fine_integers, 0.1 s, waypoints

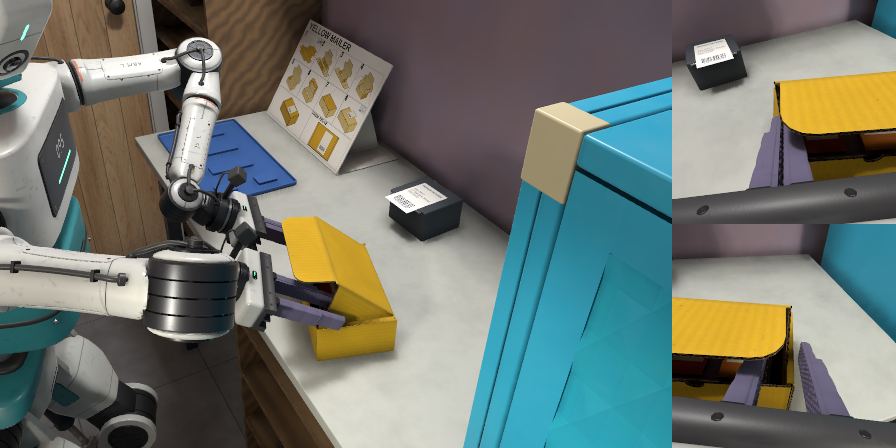R 529 -118 96, 88 -1 -47, -4 -100 -5, 36. L 528 72 95, 88 2 -47, 5 -100 5, 2. Base. Camera 372 -853 780, 17 81 -56, 98 -19 2
52924,-11780,9643,-26701,957,-16043,3582,52795,7211,9530,26835,1025,16028,173,0,0,0

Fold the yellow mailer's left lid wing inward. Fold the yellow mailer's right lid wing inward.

50423,-12989,10969,-26709,962,-16003,5839,52781,7253,9491,26785,1053,16052,7,-25,3,1
